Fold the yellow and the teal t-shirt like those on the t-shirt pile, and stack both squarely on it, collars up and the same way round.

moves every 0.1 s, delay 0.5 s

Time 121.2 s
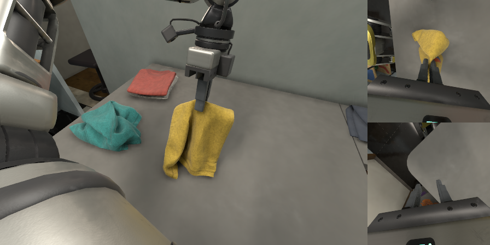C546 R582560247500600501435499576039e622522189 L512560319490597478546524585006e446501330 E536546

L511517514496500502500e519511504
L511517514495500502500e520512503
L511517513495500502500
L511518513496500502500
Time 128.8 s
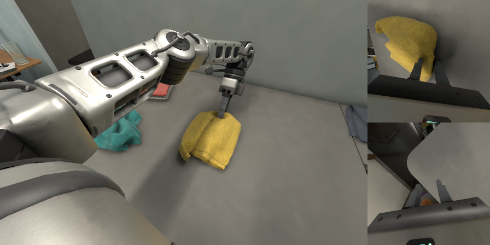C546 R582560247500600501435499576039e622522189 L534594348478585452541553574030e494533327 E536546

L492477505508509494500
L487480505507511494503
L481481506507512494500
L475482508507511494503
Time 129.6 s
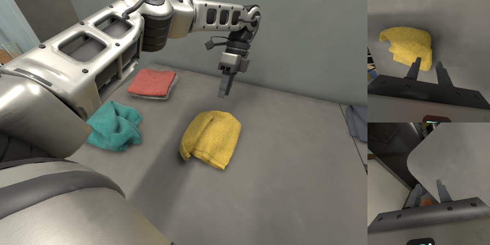C546 R582560247500600501435499576039e622522189 L532575356485595473558530575039e478513332 E536546

L463488508505509495500
L463488507505508496504
L466490506505507497500
L470492504504507497500
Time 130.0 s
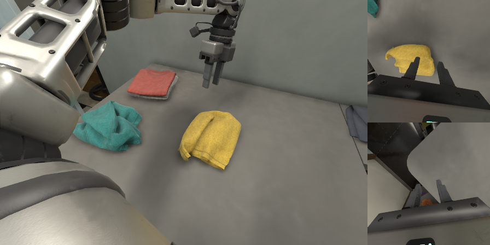C546 R582560247500600501435499576039e622522189 L520568359490598485571518568045e463508333 E536546

L475494503503505498500
L481496502502503498500
L490498501501502499500
hold
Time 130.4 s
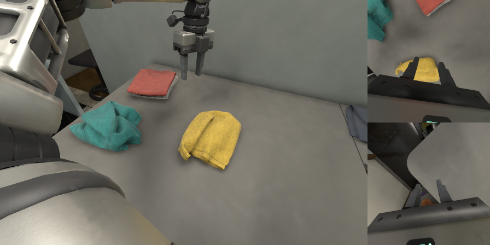C546 R582560247500600501435499576039e622522189 L502562363497600495582505557049e439505330 E536546

hold
L501502495498498499506
L501505488497495498515
L501508482496493496500
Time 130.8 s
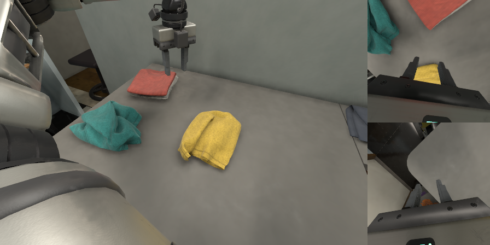C546 R582560247500600501435499576039e622522189 L492560364500600500586500552049e430507328 E536546

L502509477495492495511
L502511473494490495500
L502512471493489494511
L502512470493489493500
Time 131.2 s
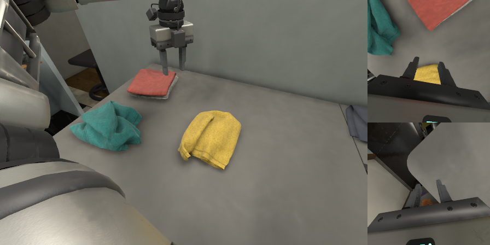C546 R582560247500600501435499576039e622522189 L492560363501600498585500553063e429508327 E536546

L502512470493489493511
L502512470493489494500
L502512470493489494509
L502511472494490494500
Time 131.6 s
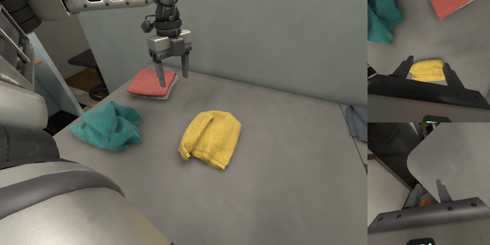C546 R582560247500600501435499576039e622522189 L493564354508599493578498563075e424510326 E536546

L502510475495492495504
L502509481495493496500
L501507486496495497500
L500503492
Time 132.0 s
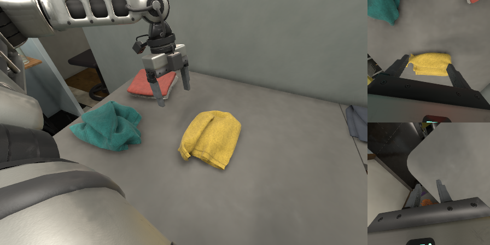C546 R582560247500600501435499576039e622522189 L494569340520597485566498575097e416516323 E536546

hold
L500500500500500500500
L500500501
hold
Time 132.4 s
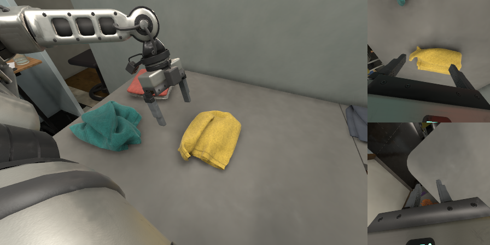C546 R582560247500600501435499576039e622522189 L495574329530593480554500584110e409521319 E536546

hold
R495501506499502501500 L501500497500501500496
R488502513499506502500 L501500494500502500487
R481503519500509503500 L502501492500503500500
R477504522500511504500 L502501490500503500490e500496500
R474506525500513505500 L502501488500504500500
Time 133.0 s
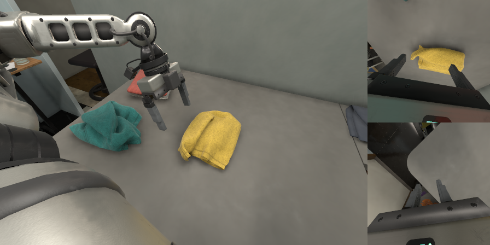C546 R582560247500600501435499576039e622522189 L495574328531593480553500584110e409522318 E536546

R472507528500514506500 L502500488500505500489
R471508528500515506500 L503501487500505500500
R472508527501515506500e494499531 L503502488500505499489
R474508526501515506500e493499528 L503502488500505499500
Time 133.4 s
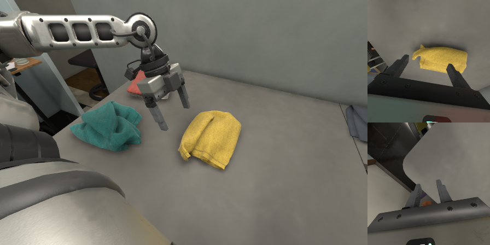C546 R576560253496600500443498582039e622521200 L496575325531593479556500583086e409521319 E536546

R475508525500515506500e492500527 L502502489500505500489
R476510524500514506500 L502503490500505500500
R477510523500514505500 L503503491500505500489
R478510522500515505500 L503503491500505500500
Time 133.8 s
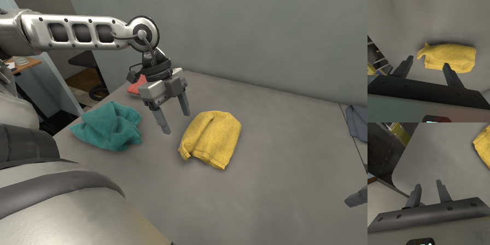C546 R564564265488599501462494592039e620520215 L497575319529593477562500579065e410520319 E536546

R479511521501515506497 L502503492500505500489
R480511520501515506500 L502503493500505500500
R481511519500515506500 L503503494500505500496
R481513520499514505500 L503504494500504500500
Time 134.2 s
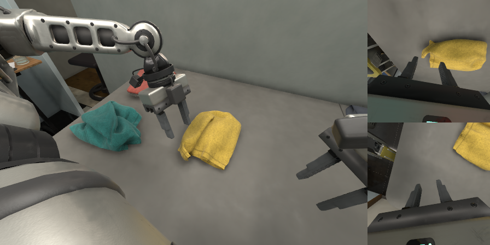C546 R554567275481598504481492598039e617521224 L498576315528593475567500574054e411520320 E536546

R479516522499512505500 L504506493
R477521523499511505500 L504508493500501500500
R477524524499511504500 L504510494
R480525521498510504500 L503511495
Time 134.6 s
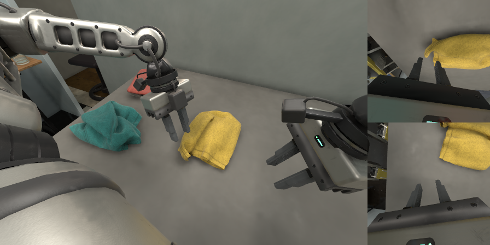C546 R544573285474596510508492599036e613525235 L499578311525593473573500568028e414519322 E536546

R483524517498509504500 L503511496
R488521513499508503500 L502509497
R491516509500506502500 L501508498
R495509504500503501500
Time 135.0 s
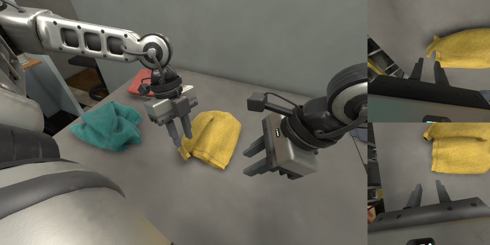C546 R534581295469594513526496596036e607530244 L501581308525593472575500566028e417518324 E536546

L501501500
hold
hold
R500503500e500499500 L501507500
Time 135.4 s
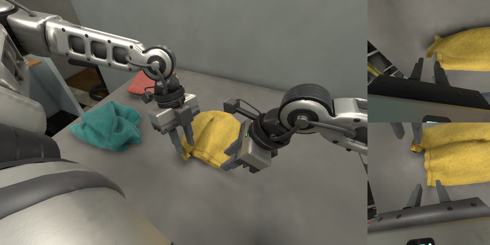C546 R527591302466593515539500592036e602536249 L502585307525593472575500566028e418519325 E536546

R500507499 L502514499
R499509499 L503517498
R499509498 L503516498
R499506499 L502512499
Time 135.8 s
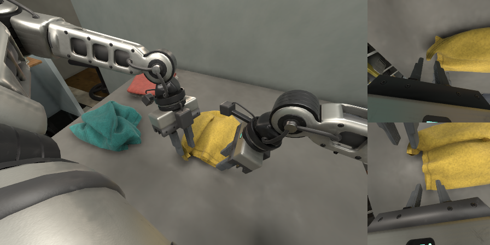C546 R526592302466593515540500591036e602537250 L502586307525593472575500566028e418519325 E536546

R500503499 L501507499
R500503500 L501505499
R500503500 L501505499
hold
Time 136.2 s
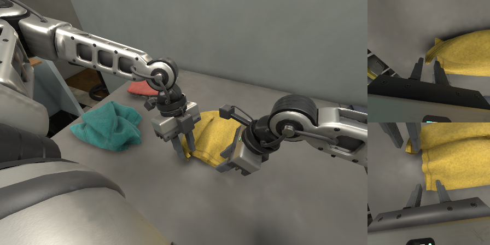C546 R526595302466593515540500591036e602538250 L503592306525593472575500566028e421520327 E536546

L500501500
hold
hold
hold
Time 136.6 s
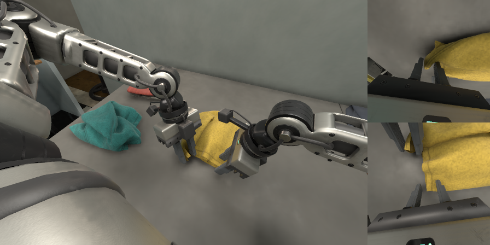C546 R526597302466593515540500591036e602539250 L504595306525593472575500566028e422521328 E536546

L500500500500500500472
hold
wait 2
L500499500
hold
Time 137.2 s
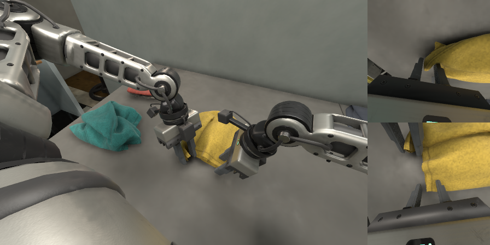C546 R526597302466593515540500591036e602539250 L504596306525593472575500566028e423521328 E536546

hold
hold
hold
hold
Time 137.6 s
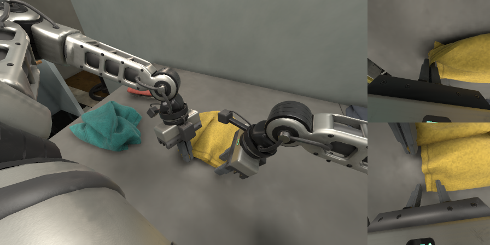C546 R526597302466593515540500591036e602539250 L504596306525593472575500566003e423521328 E536546

hold
R499501500
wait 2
R500501500500500500497
hold
R500501501500500500494
R500501502
R500501502500500500496
